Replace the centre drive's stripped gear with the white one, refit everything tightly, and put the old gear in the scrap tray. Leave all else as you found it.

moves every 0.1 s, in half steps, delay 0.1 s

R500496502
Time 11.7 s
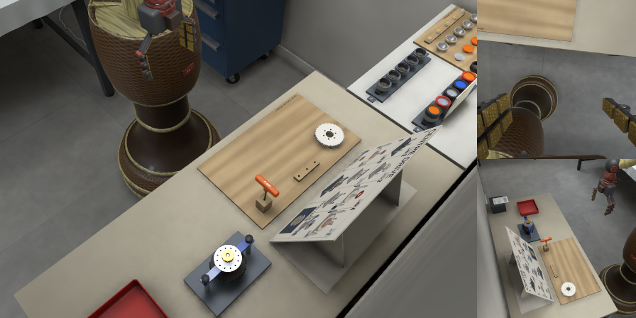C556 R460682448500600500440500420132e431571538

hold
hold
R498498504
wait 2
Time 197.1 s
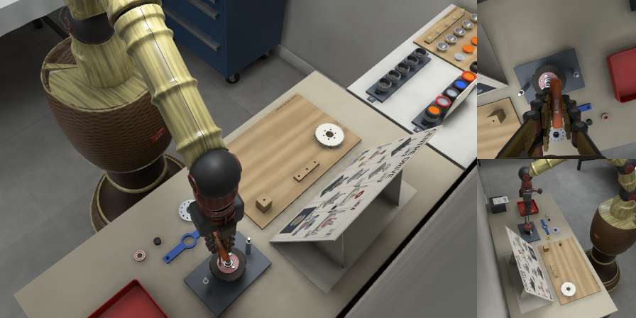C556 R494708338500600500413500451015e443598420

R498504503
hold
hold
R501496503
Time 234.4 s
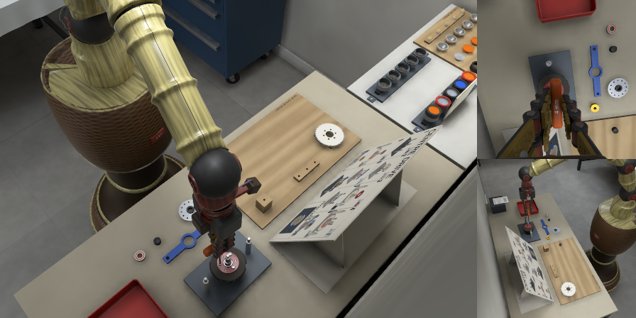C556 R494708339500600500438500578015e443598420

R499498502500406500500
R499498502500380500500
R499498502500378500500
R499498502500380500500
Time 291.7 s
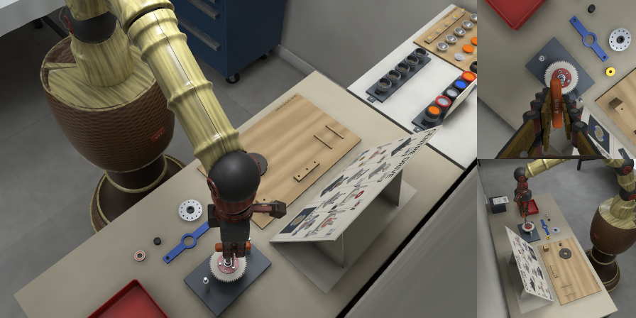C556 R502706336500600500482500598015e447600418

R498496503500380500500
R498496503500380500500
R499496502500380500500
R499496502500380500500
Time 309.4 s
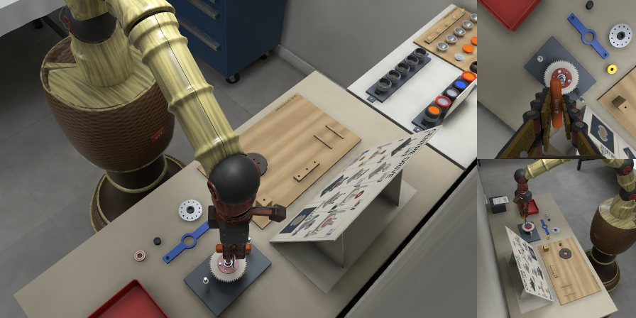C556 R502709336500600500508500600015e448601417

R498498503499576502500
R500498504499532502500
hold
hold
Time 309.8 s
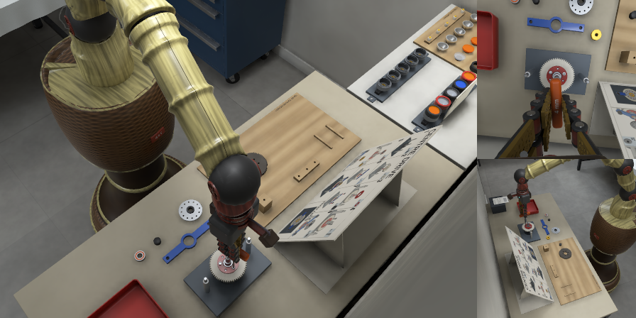C556 R502709336500600500560500580015e448601418

R498490503500488500500
R498484503500474500500
R498482503500438500500
R498490503500404500500
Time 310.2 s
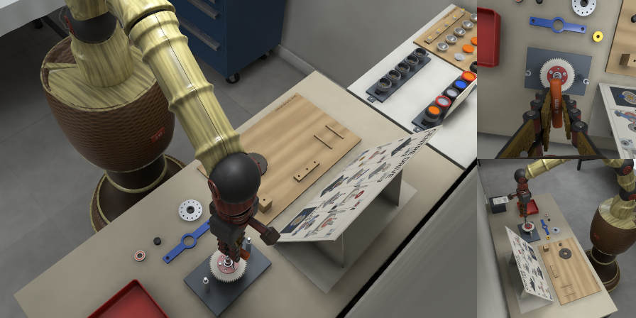C556 R502707337500600500550500586015e447600418

R498496503500384500500
R499498502500380500500
R499496502500380500500
R498496503499382502500
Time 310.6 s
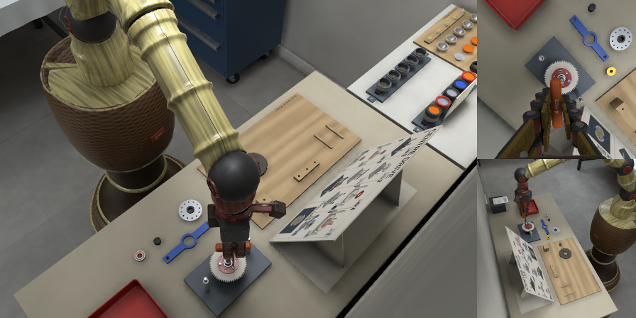C556 R502707337500600500482500598015e447600418

R498496503499382502500
R498496503500380500500
R499496502502380501500
R499496502502380501500
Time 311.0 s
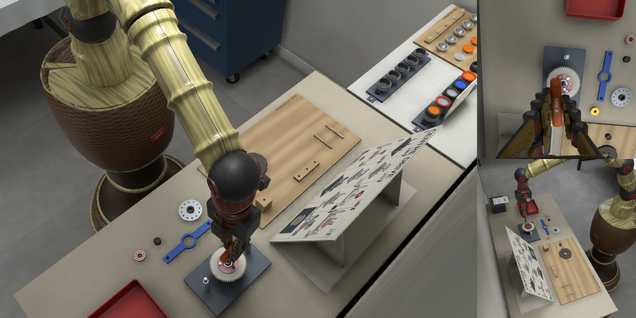C556 R502707336500600500410500543015e447600418

R499498502499380502500
R499498502500380500500
R499498502500380500500
R499498502500380500500
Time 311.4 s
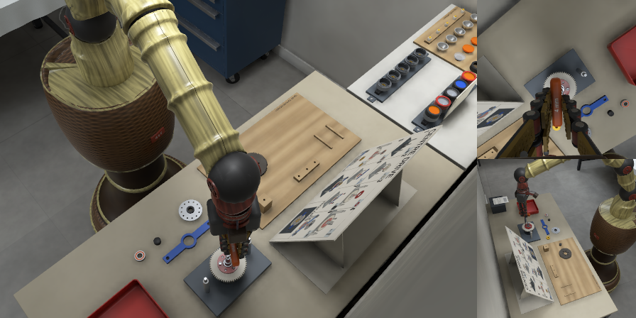C556 R502707336500600500404500471015e447601418

R499498502500380500500
R499500502500382500500
R501500503499382502500
R501500503499380502500
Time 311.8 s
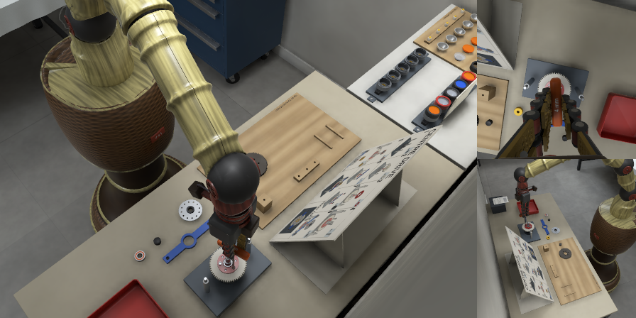C556 R502707336500600500458500409015e447601418

R501500503499380502500
R501500503500380500500
R498500503500380500500
R498500503500380500500
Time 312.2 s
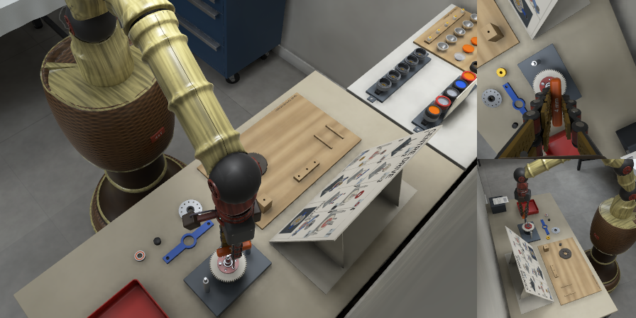C556 R502707336500600500540500408015e448601417

R500500504500380500500
R500502504499386502500
R500502504499410502500
R498504503499440502500
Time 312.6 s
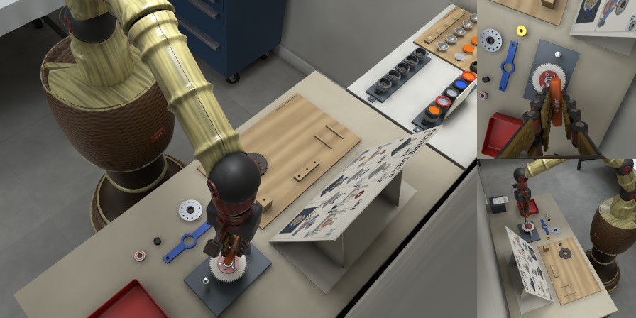C556 R502707336500600500595500469015e448601417

R498508503500470500500
R498512503
R498512503500498500500
hold
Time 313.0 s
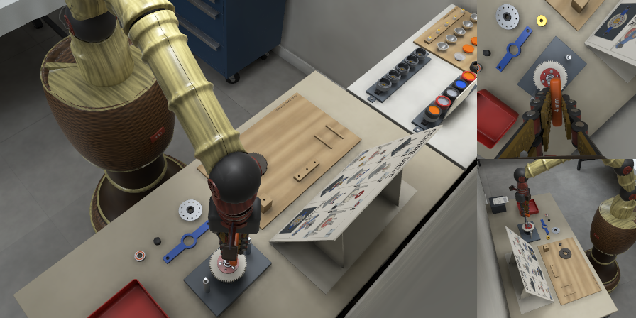C556 R502707336500600500600500496015e448601417

hold
R498506503
R498500503
R496496502
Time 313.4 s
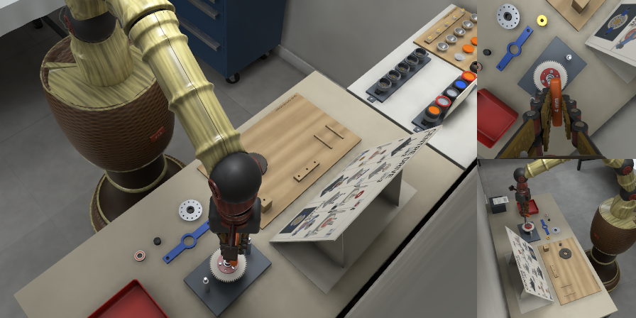C556 R502707336500600500600500497015e448601417

R497494501
hold
R498496503
R498500503
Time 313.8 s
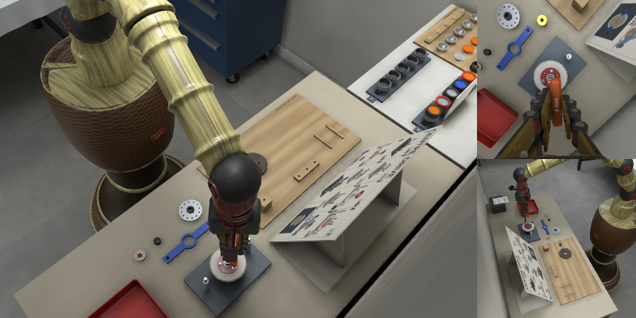C556 R502707336500600500600500497015e448601417

R498504503
R498506503
hold
hold
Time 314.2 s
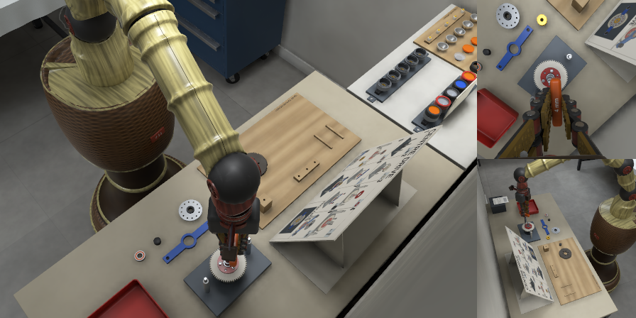C556 R502707336500600500600500496015e447601417

R499498502
R500494504
R499492506
R499494509
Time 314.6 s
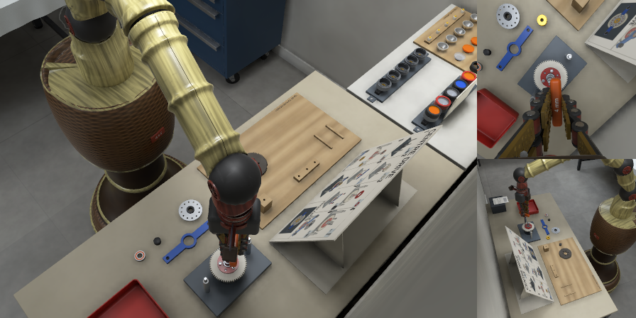C556 R502707336500600500600500496015e448601417

hold
R500498504
R499502502
R499506502
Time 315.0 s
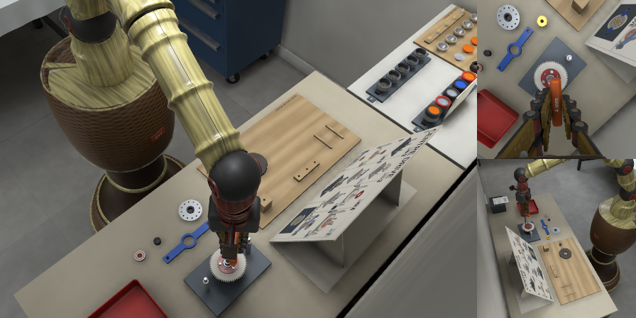C556 R502707337500600500600500496015e447600418

R498506503
hold
hold
hold
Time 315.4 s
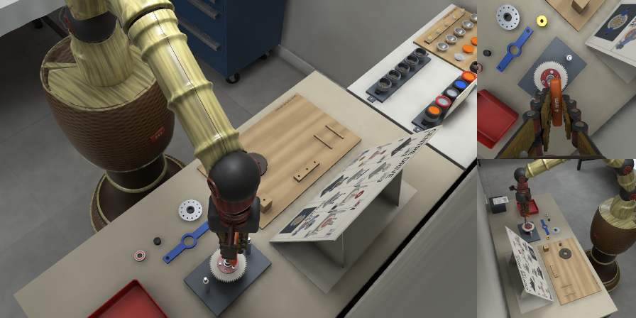C556 R502707337500600500600500496015e447601418

R499498502
R498494503
R499492502
R497494501
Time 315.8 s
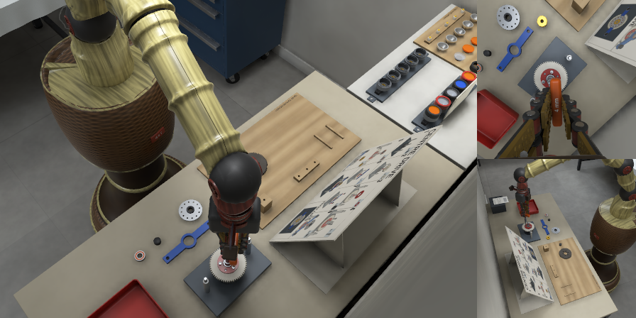C556 R502707336500600500600500496015e447601418

hold
R498498503
R501502503
R501506503
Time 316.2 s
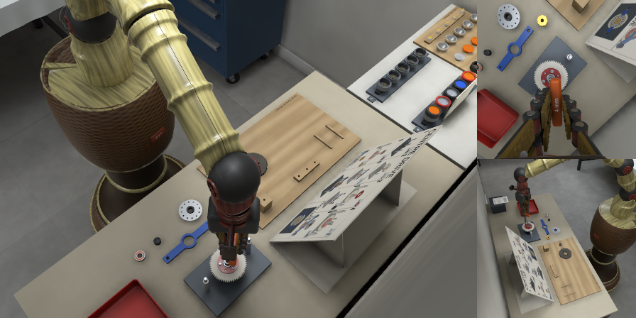C556 R502707336500600500600500496015e447601418

hold
hold
R498496503
R498492503500492500500
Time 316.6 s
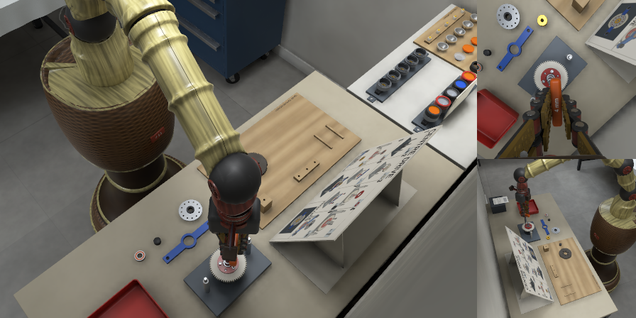C556 R502707336500600500600500496015e448601417

R500490504500460500500
R500492504500432500500
R500496504500446500500
R498500503500476500500
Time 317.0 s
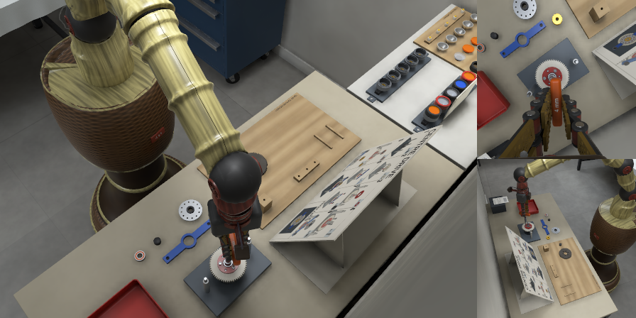C556 R502706336500600500596500527015e447601418

R499502502
R499504502
R498504503
hold
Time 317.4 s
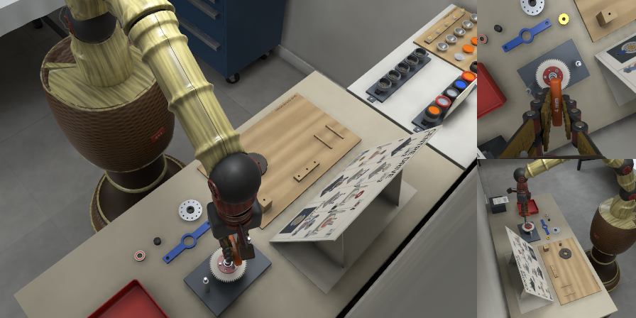C556 R502707336500600500595500531015e448601417

hold
R500496504
R500490504500508500500
R500490504500540500500
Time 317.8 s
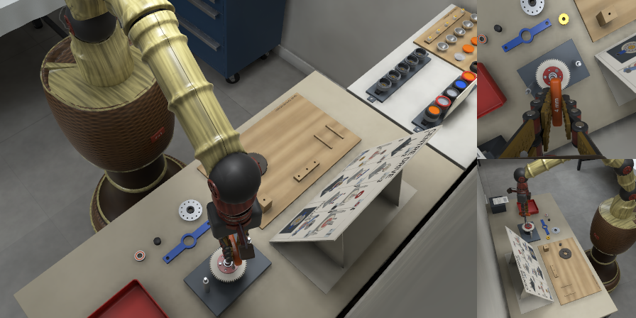C556 R502707336500600500595500531015e448601418

R498492503500574500500
R498496503500594500500
R499498502498592499500
R499498502498560499500
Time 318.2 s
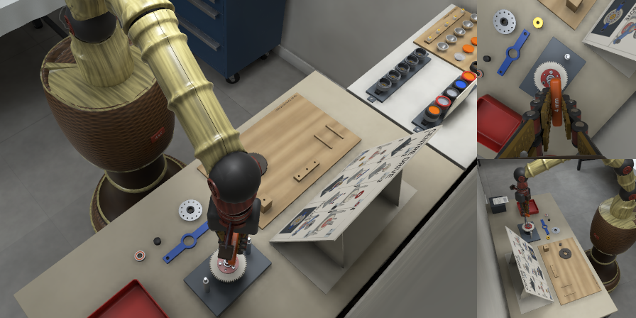C556 R502706336500600500598500480015e447601418

hold
R498502503
R500506504
hold
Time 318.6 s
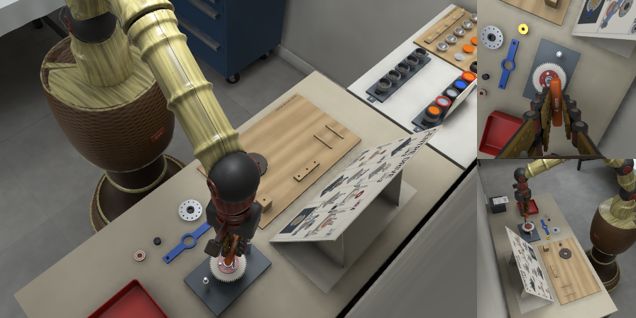C556 R502707336500600500593500463015e447600418

hold
R499500502500546500500
R499500502500592500500
R499500502500616500500
